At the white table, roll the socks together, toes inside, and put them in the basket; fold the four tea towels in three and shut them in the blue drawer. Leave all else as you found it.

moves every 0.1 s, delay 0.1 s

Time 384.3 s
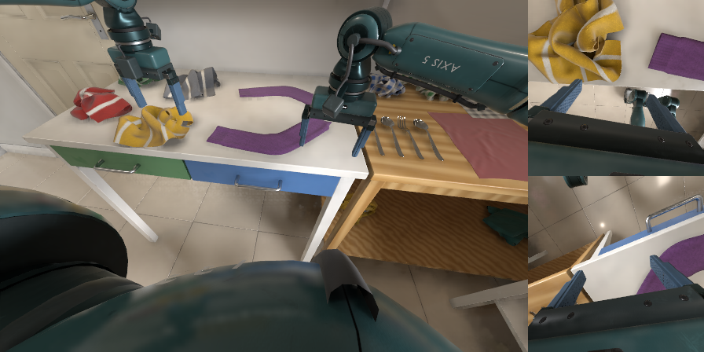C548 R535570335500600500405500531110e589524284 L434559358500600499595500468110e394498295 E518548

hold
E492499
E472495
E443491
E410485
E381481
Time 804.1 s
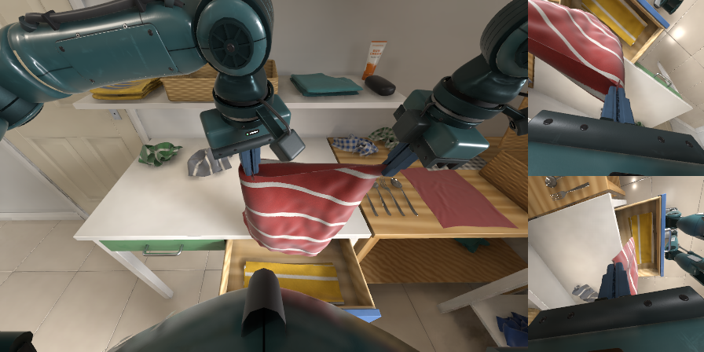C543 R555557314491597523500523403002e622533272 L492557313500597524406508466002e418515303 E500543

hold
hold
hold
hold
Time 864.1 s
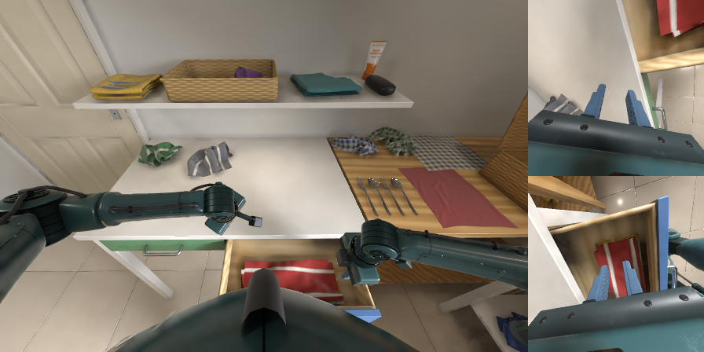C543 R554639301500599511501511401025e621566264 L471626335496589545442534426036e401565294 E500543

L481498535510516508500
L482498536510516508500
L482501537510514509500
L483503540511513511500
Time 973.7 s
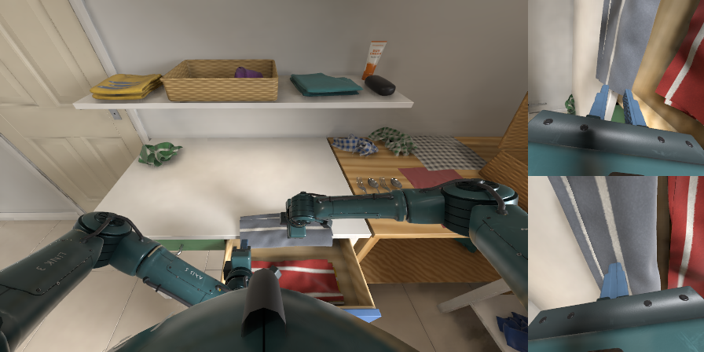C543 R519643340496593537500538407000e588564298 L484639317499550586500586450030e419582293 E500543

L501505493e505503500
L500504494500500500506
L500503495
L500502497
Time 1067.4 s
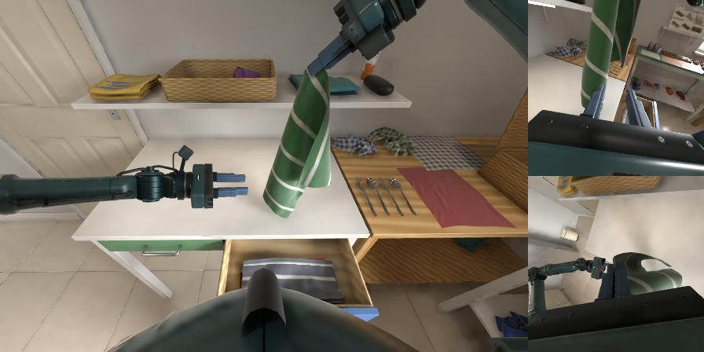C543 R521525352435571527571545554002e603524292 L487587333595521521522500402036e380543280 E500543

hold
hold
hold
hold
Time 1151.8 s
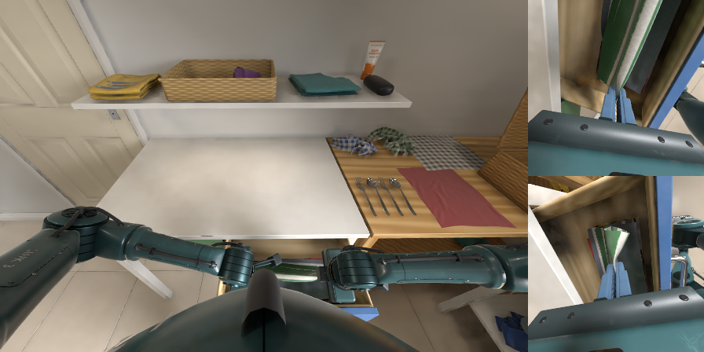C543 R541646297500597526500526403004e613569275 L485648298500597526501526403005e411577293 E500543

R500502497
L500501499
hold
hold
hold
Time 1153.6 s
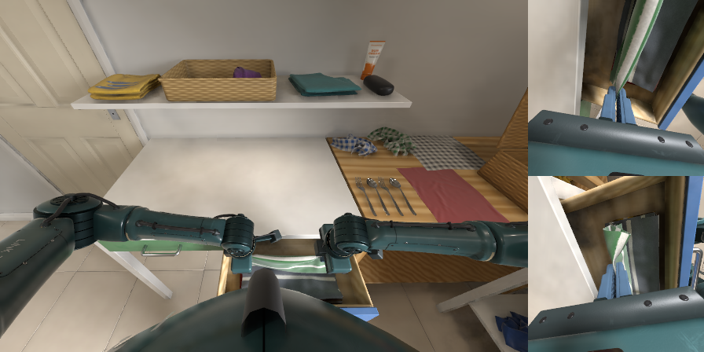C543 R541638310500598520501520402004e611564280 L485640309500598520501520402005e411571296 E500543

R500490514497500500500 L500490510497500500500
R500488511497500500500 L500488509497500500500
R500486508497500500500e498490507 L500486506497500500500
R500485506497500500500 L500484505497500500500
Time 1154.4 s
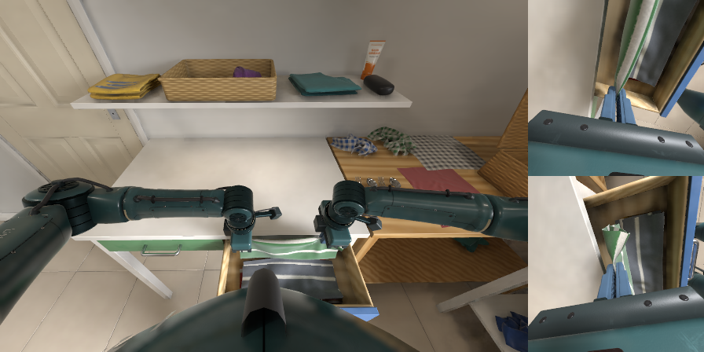C543 R541627318500599511502511401004e610558284 L485630315500599511501511401005e411565299 E500543

hold
hold
hold
hold
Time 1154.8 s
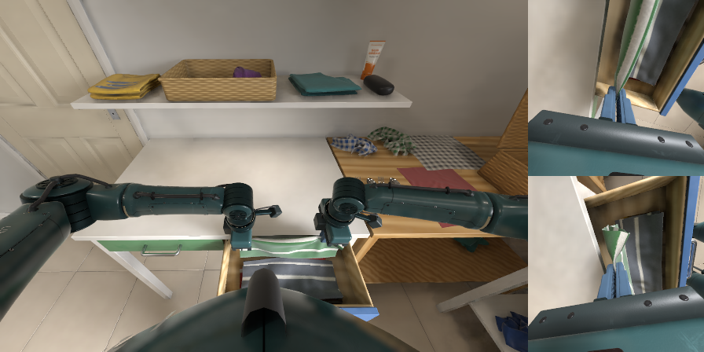C543 R541627318500599510502510401004e610558285 L485629316500599511501511401005e411564299 E500543

hold
hold
hold
hold
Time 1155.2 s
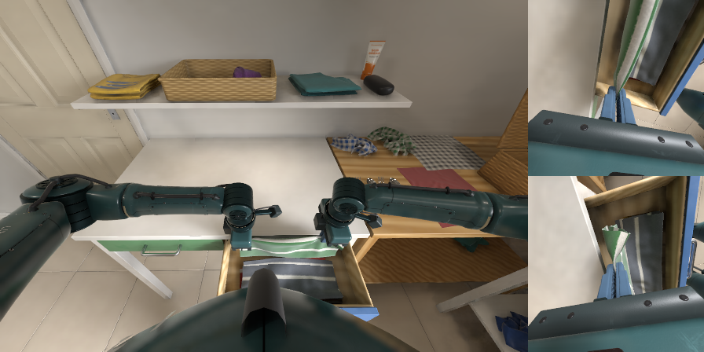C543 R541627318500599510502510401004e610558285 L485629316500599511501511401005e411564299 E500543

hold
R500502500 L500502500
R501505501501500500500 L500504501
R501509502 L500507502
R501513503501500500500 L501510503501500500500
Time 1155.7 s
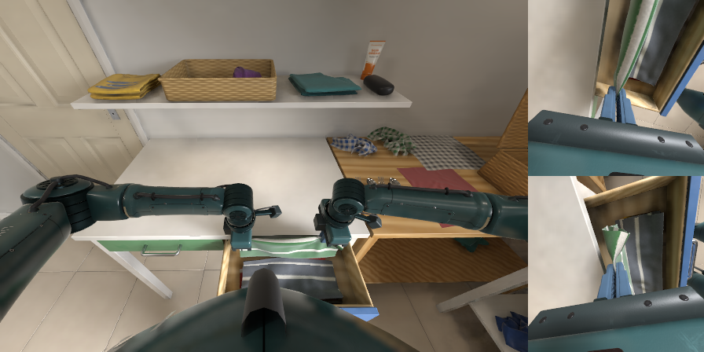C543 R541628318500599511502511401004e610558285 L485630316500599511501511401005e411564299 E500543

R501515503501500500500 L501512503
R502516503501501500500 L501512503501499500500
R501516503502501500500 L500512503502499500500
R501516502502500500500 L500512503
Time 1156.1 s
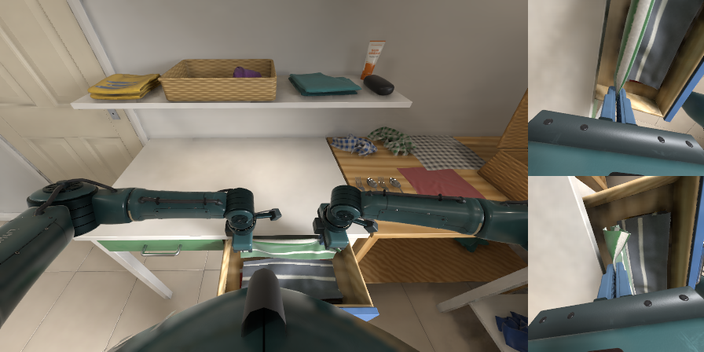C543 R542634320500599512501512401004e609561284 L485635317500599512501512401005e412566299 E500543

R501516501503500500500 L501513501502500500500
R501516498504500500500 L501513499503500500500
R501516496504500500500 L500514496505500500500
R500515495504500500500 L499515495505500500500
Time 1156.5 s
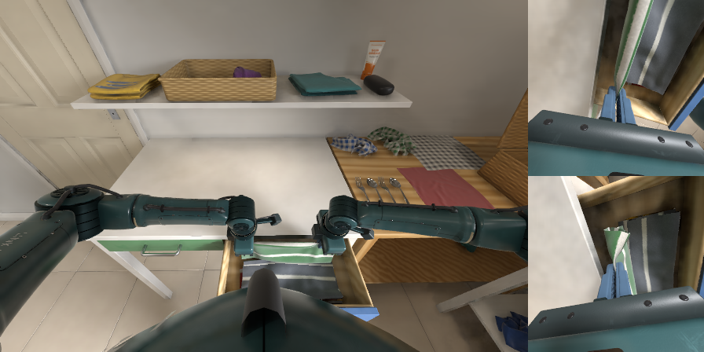C543 R542640320500599516501516401004e608564283 L485640317499599516502516401005e413569298 E500543

R500513494504500500500 L500514494504500500500
R500511491503500500500 L500512492502500500500
R501510488502500500500 L500510489502500500500
R500510487502500500500 L500510488502500500500
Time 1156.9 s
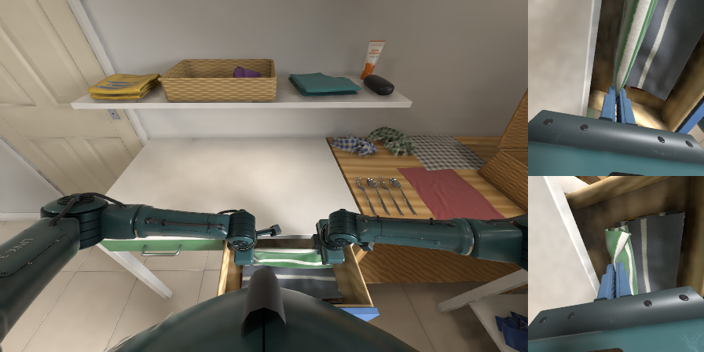C543 R542646317500598522501522402004e609567281 L485646315499598521501521402005e413573296 E500543

R500510487502500500500 L500511488502500500500
R500510487502500500500 L500510489
R500510487502500500500 L500510489502500500500
R500510487 L500510488
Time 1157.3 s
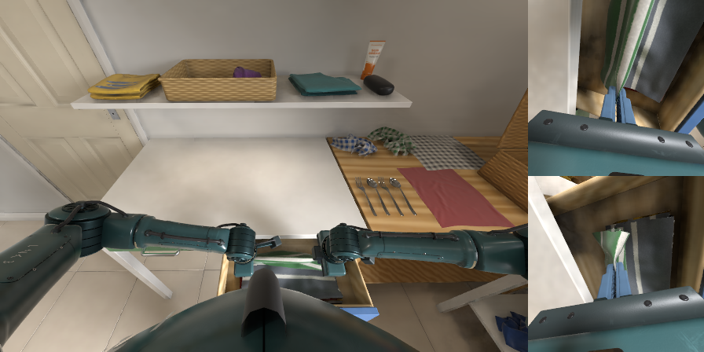C543 R542650312500597524501524403004e610570278 L485650310499597524502524403005e413576294 E500543

R500509487501500500500 L500510487
R500509486 L500509487
R500509486 L500509487501500500500
R500508485e500503497 L500509487
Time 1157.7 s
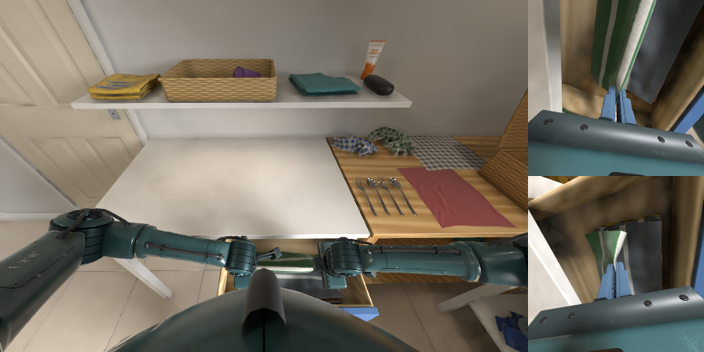C543 R542654306500597526501526403004e610572276 L485654305500597525502525403005e413579292 E500543

R500508485 L500510487
R500508486 L500509487
R500508486 L500509487
R500507487 L500508488
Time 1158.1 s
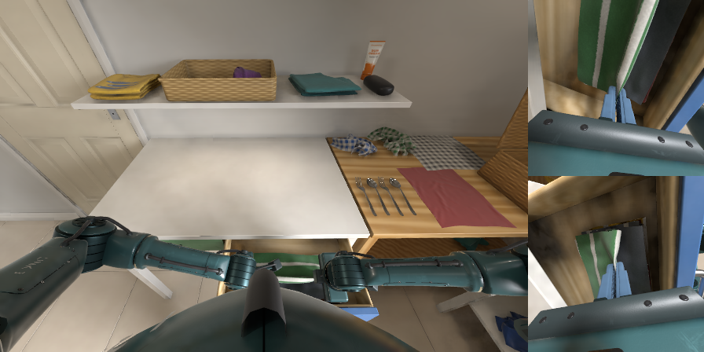C543 R542658300500597526501526403004e610574274 L485658299500597526502526403005e413582290 E500543

R501505491 L500506491
R501504494 L500504494
R500502497
hold
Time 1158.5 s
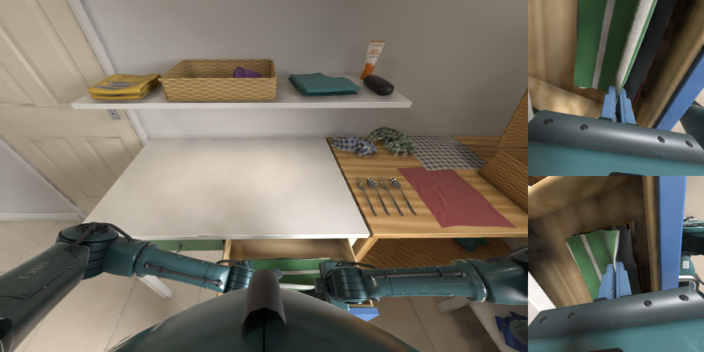C543 R542660296500597526501526403004e610576273 L485661295500597526502526403005e414585289 E500543

hold
hold
R500499499
R500498498
R500496497 L500499499
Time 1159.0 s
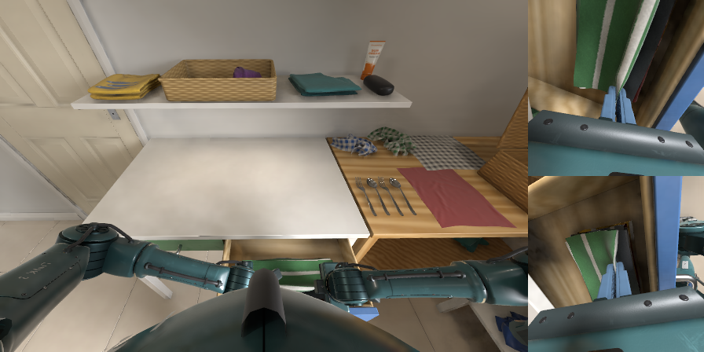C543 R542660295500597526501526403004e610576272 L485661295500597526502526403005e414585289 E500543

R500495497 L500499499500501500500
R500495496 L500499499
R500495496 L500499499
R501498496 L500499498
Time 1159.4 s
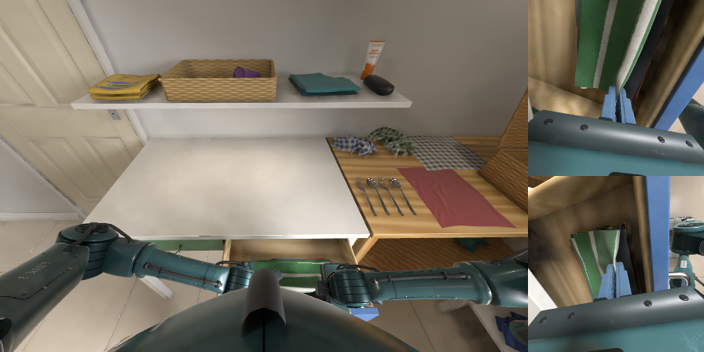C543 R542658294500597526501526403004e611575272 L485660295500597526501526403005e414584289 E500543

R501502496 L500500498
R500505496 L500501498
R499506496 L500502499
R500504497
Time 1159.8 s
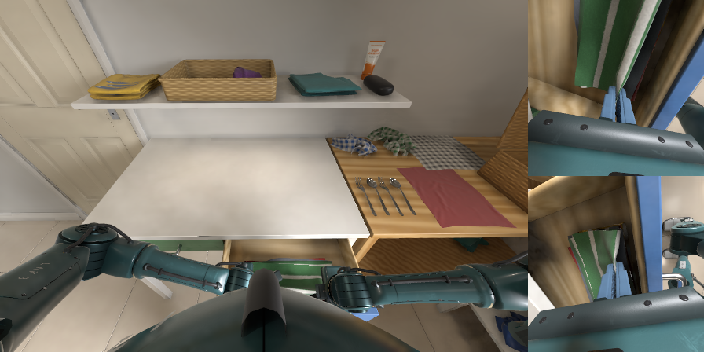C543 R542659292500597526501526403004e611576271 L485660294500597526501526403005e414585289 E500543

R500503498 L501501499
hold
hold
hold
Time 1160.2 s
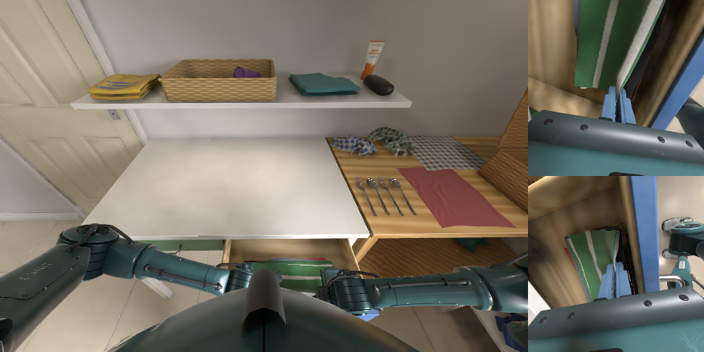C543 R542660292500597526501526403004e611577271 L486661294500597526501526403005e414585288 E500543

R500499500499500500500 L500500500500500500510
R500499501497500500508 L500499500
R501499502497500500500
R500499501497500500511 L499499500500500500507
R500499500496500500500
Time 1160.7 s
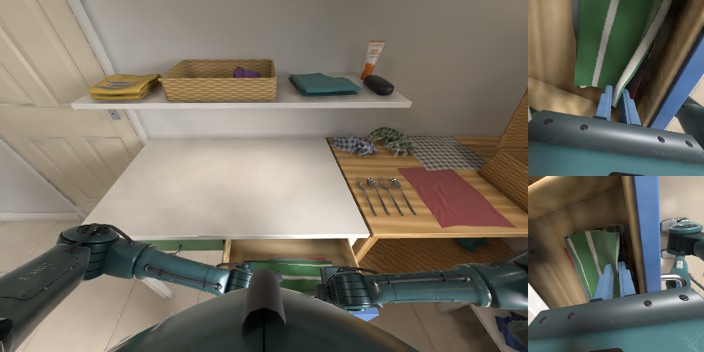C543 R542660292500597523501523403012e611576272 L486660294500597526501526403015e414585288 E500543

R500499501497499500500 L500499500
R500499501498499500500
R500500500499500500500
hold
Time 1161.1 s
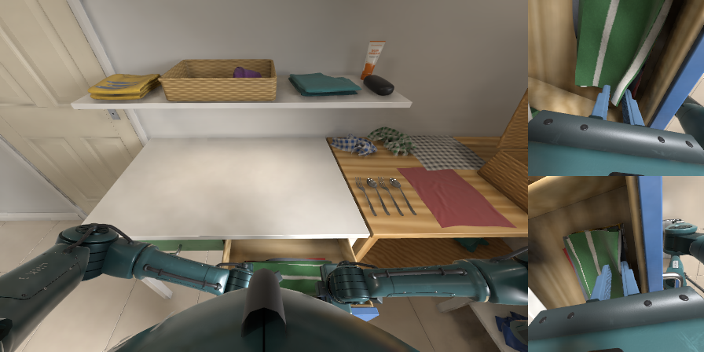C543 R542659292500598519502519402018e611575273 L485660294500597526501526403022e414585288 E500543

R500500500
hold
hold
R500497500499500500500 L500498499499500500500
R500494499498500500500 L500495497497500500500e500495504
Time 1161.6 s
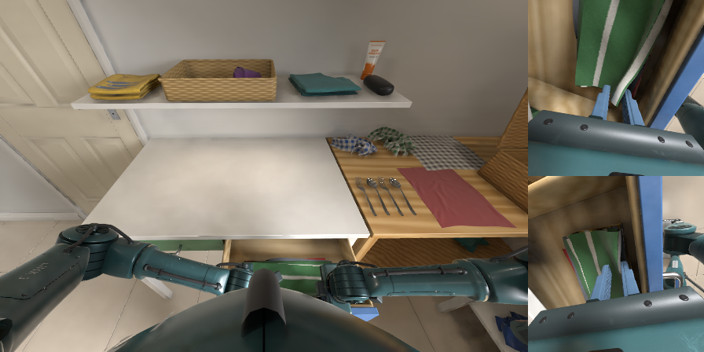C543 R542659292500598519501519402018e611575273 L486660294500597526501526403022e414585289 E500543

R500489498496500500500 L500490494495500500500
R500485497495500500503 L500486492493499500503
R500482499496500500500 L500482494494499500500
R499481500497500500505 L499481499495500500500
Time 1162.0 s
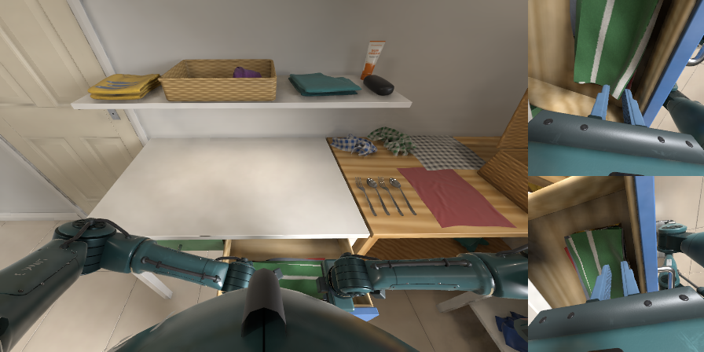C543 R542654291500599513501513401021e612573273 L486655291500598518502518402025e413583290 E500543

R499480501497501500500 L500480502496500500500
R498480502497500500500e501489507 L500480503497500500500
R498481502 L500480503497500500500
R497481501498500500500 L500480504
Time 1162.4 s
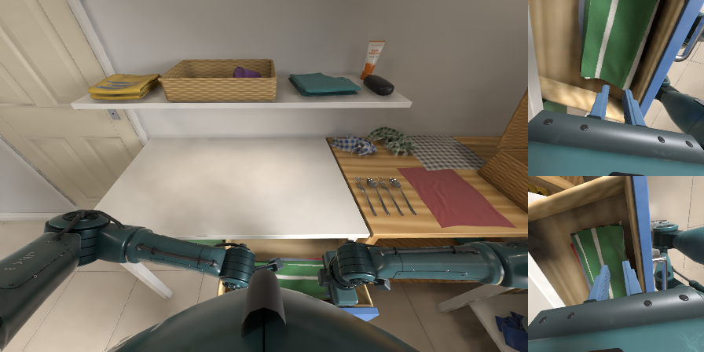C543 R542646292500600509501509400023e613569275 L485647292500599513501513401025e412579292 E500543

R497481499498501500500 L500480505
R497481499498500500503 L500480506499500500500
R496482499498500500500 L500481506
R496482500498500500500 L500481507499500500503
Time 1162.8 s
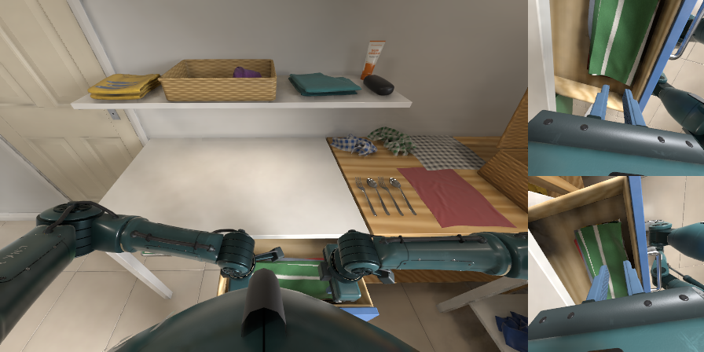C543 R541638292500600507501507400026e613566277 L485638294500599511501511401025e411575294 E500543

R496483499498500499500 L500481506
R496484499498500500500 L500482505
R497488500 L500487504
R499492500499500500500 L500492503
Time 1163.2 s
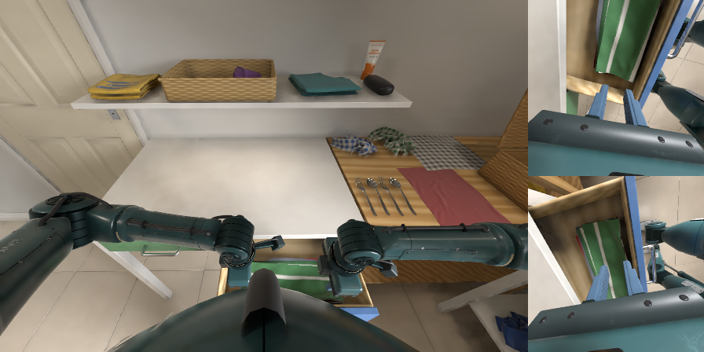C543 R539631291500600504501504400026e613563279 L485631296500599511501511401028e410571296 E500543

L500497501
L500499500
R500500500
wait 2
R498501497 L497500500
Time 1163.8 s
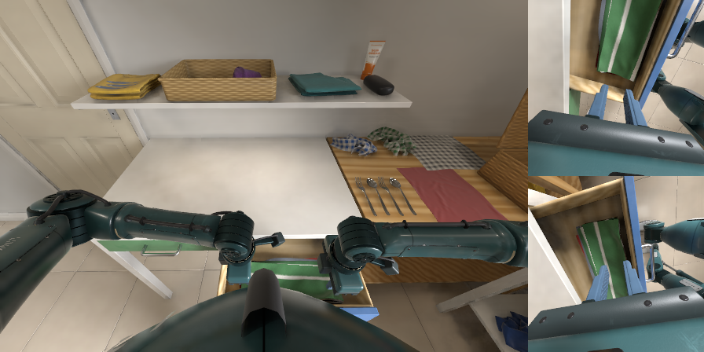C543 R539629291500600504501504400026e612563279 L485629297500599511501511401028e410570296 E500543

R495502494 L494499501499500500507
R490504488 L488499501e489492498
R486505484 L484499501499500500508e484492495
R483506481 L480499501
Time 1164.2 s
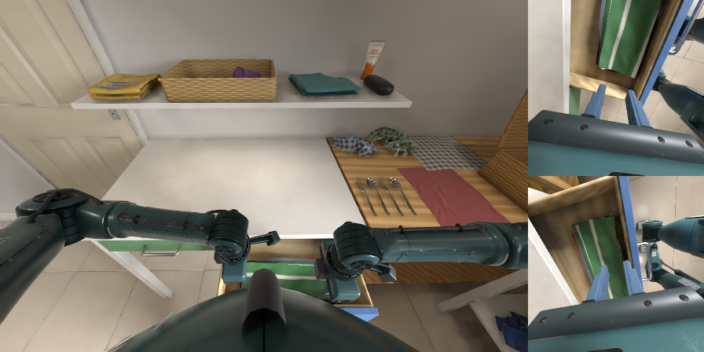C543 R536631288500600504501504400026e611564280 L482629297500600510501510400039e407569296 E500543

R483506480500500500497 L479498501499500500506
R483506479 L479498501
R483507479 L479498501499500500509
R483509480 L478498501
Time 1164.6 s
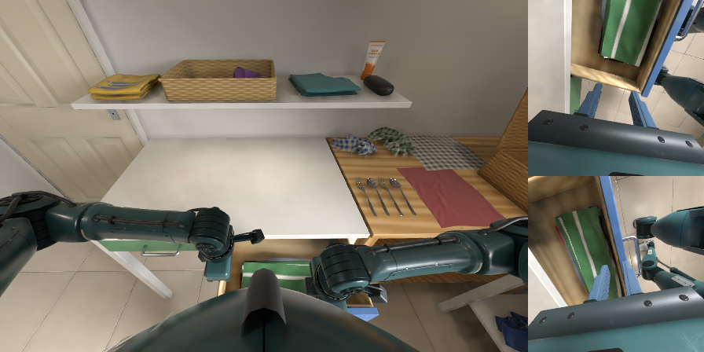C543 R529633279500600504501504400023e605571283 L473629298500600509501509400051e399566292 E500543

R485511482 L476498502499500500512
R487515484e484515503 L475498502
R488518484 L474498502499500500514
R489519485 L473498502
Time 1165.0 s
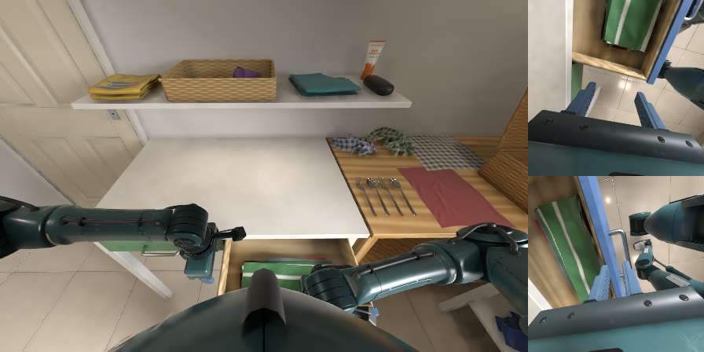C543 R523639272500600504501504400023e597578285 L463628298500600508501508400072e390563286 E500543

R490519486 L472498502499500500516
R493522491 L474498501
R496524497 L476499500499500500518
R499526500 L478500500
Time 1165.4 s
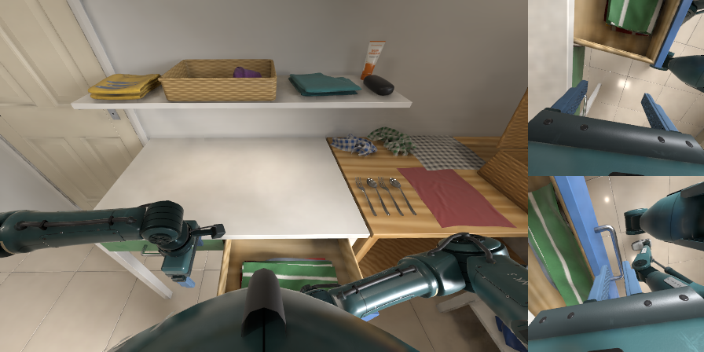C543 R519647267500600504501504400023e592584283 L452627299500600506501506400097e381558278 E500543

R500524501 L480500500499500500509
R501518500 L485500500
R500511500 L490500500
R500505500
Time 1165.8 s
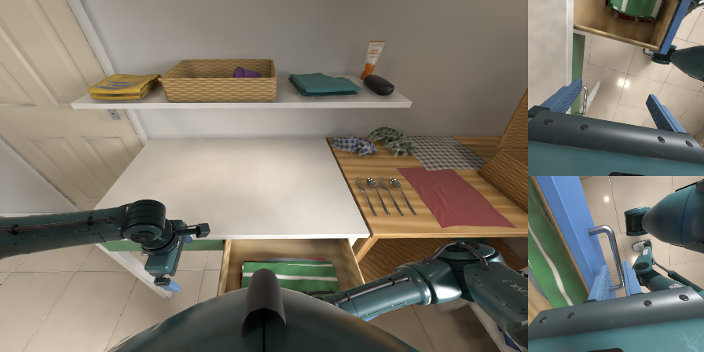C543 R519656267500600503501503400023e591587281 L444627299500600505501505400110e375555271 E500543

R500502500
L500500500
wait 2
R500501500
R499502500
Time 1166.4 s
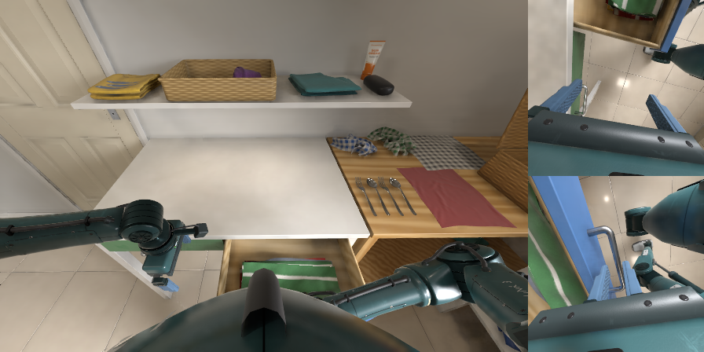C543 R519657267500600503501503400023e591588281 L444627299500600505501505400110e375555270 E500543

R499504500499500500500
R499505500
R499506500498500500500
R499506500
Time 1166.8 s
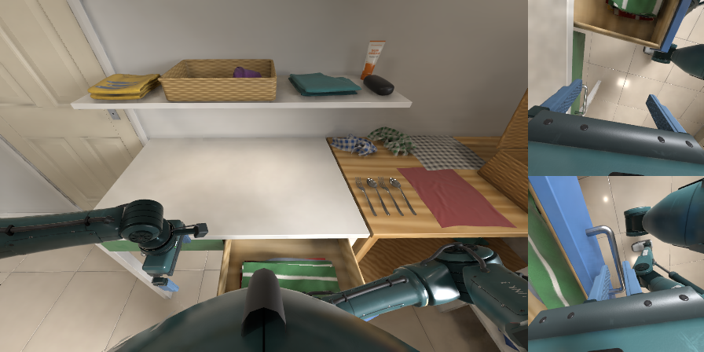C543 R519659267500600502501502400023e591588281 L444627299500600505501505400110e375555270 E500543

R499506500499500500500
R499506500499500500500
R499505500
R499505501499500500500
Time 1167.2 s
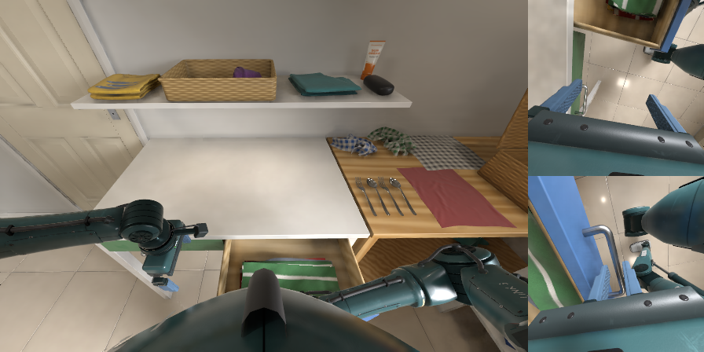C543 R518661267500600500501500400023e590589280 L444627299500600505501505400110e375555270 E500543

R499506500498500500500
R499506500
R499505500499500500500
R499504500499500500500
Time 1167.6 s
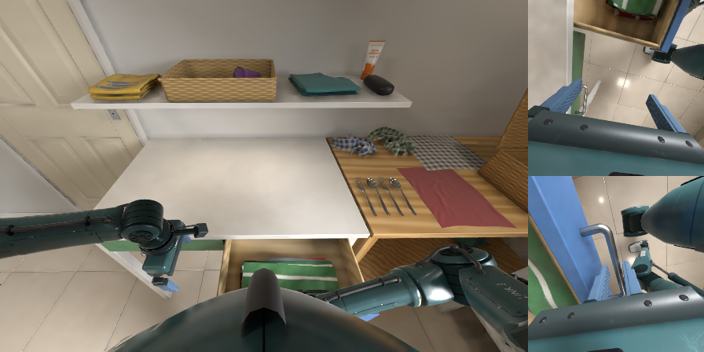C543 R518664267500600498501498400023e590589280 L444627299500600505501505400110e375555270 E500543

R499503500
hold
hold
hold
R501500500500500500497
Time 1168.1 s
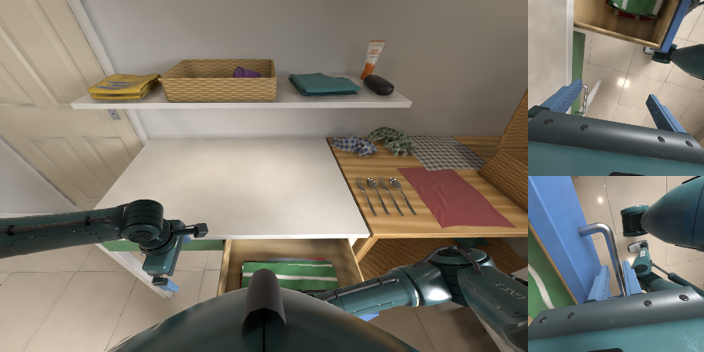C543 R517665268500600498501498400023e589590280 L444627299500600505501505400110e375555270 E500543

hold
R500500500500500500497
hold
R500500500500500500497
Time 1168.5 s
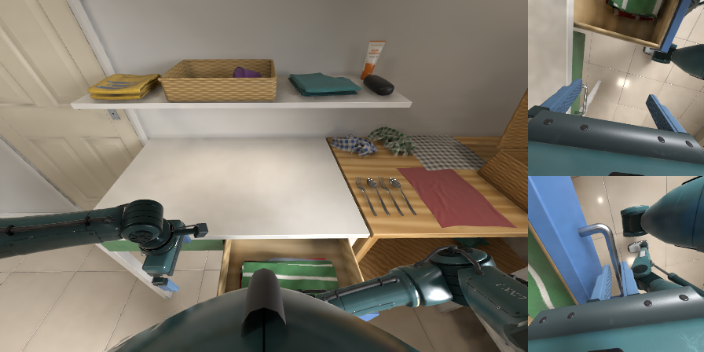C543 R517665267500600497501497400017e589590280 L444627299500600505501505400110e375555270 E500543

hold
R500500501500500500497
hold
R500500501500500500497
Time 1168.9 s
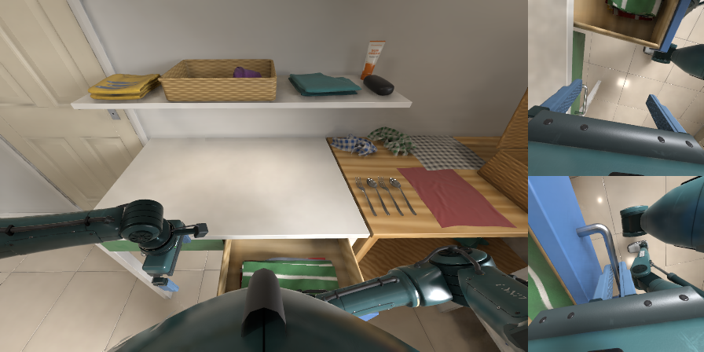C543 R517665267500600497501497400012e589590280 L444627299500600505501505400110e375555270 E500543

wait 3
R500500502
R500500503501501500500
R500500506
R500500508502501500500
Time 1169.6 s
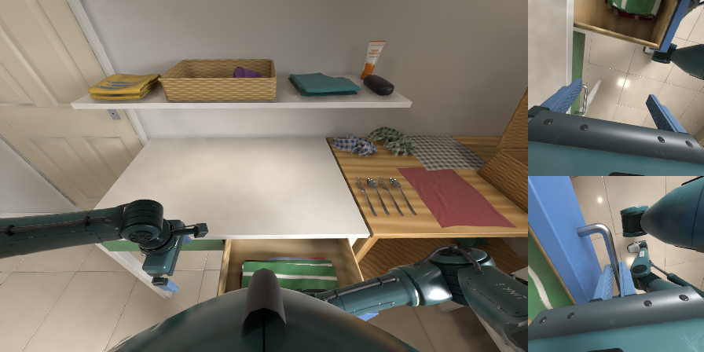C543 R517665268500600497502497400012e589589280 L444627299500600505501505400110e375555270 E500543

R500500512503501500500e498496505
R500500514503501500500
R500500517503501499500
R500500518503501499500
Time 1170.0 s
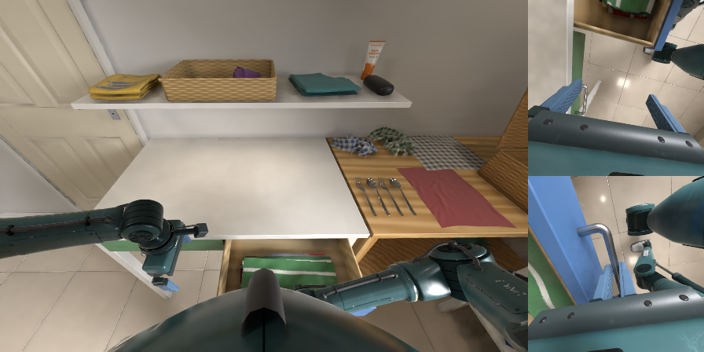C543 R517665272500600500502500400012e589588282 L444627299500600505501505400110e375555270 E500543

R500500519504501500500
R500501520504501500500
R500501520504501500500
R500501520504501500500
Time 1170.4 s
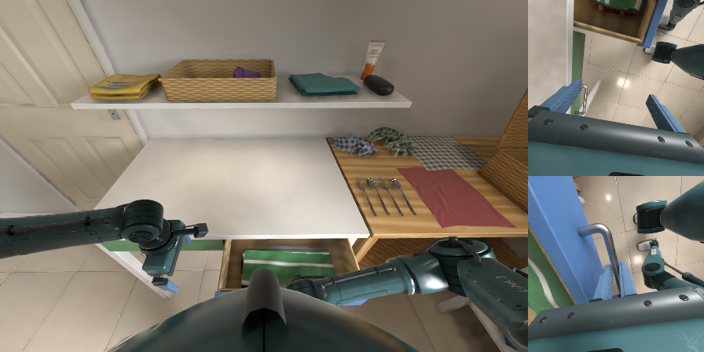C543 R517665279500600504502504400012e589587283 L444627299500600505501505400110e375555270 E500543

R500501520505501500500
R501500520505501499500
R501500520506501499500
R501500520506501500500
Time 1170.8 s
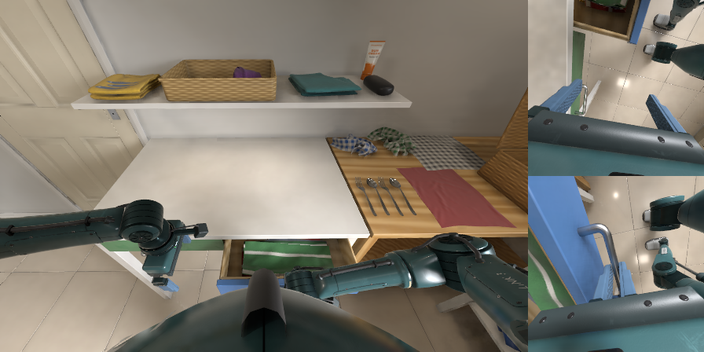C543 R517665287500599510502510401012e589586285 L444627299500600505501505400110e375555270 E500543

R501500519506501500500
R501500519506501500500
R501500519506501499500
R501500520506501499500
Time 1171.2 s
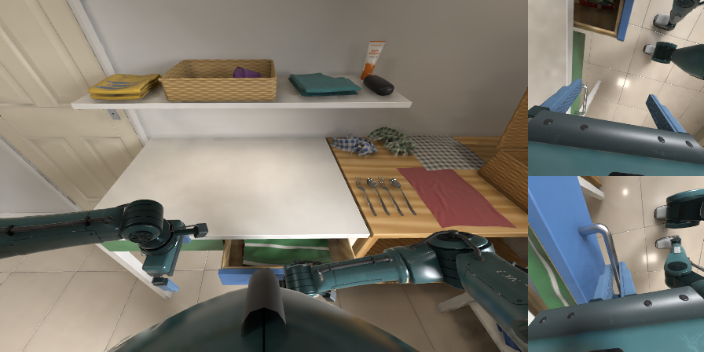C543 R517665294499598518501518402012e588585285 L444627299500600505501505400110e375555270 E500543

R501500520506501499500
R501500520506501500500e497496505
R501500520505501500500
R501500520505501500500
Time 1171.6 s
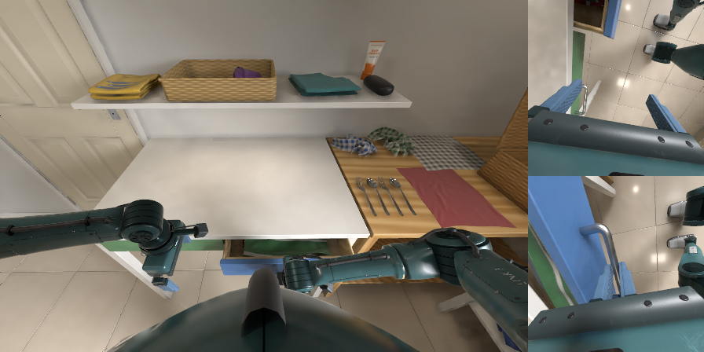C543 R517665302499596526501526404012e588584287 L444627299500600505501505400110e375555270 E500543

R501500520505501499500
R501499520505501499500
R501499519504501500500
R501499519504501500500
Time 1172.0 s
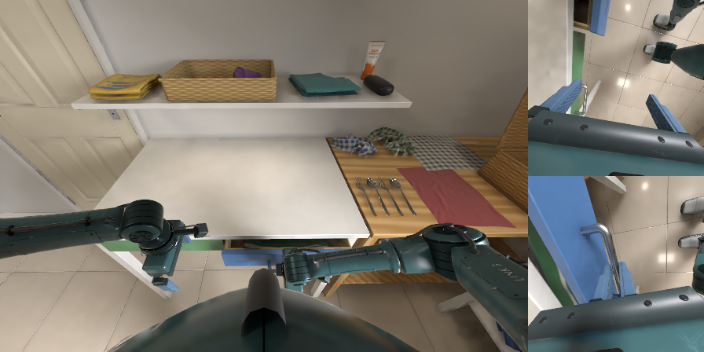C543 R517665310500595532502532405012e586583288 L444627299500600505501505400110e375555270 E500543

R501499517504501500500
R502499515504501499500
R502499512503501499500
R502499510
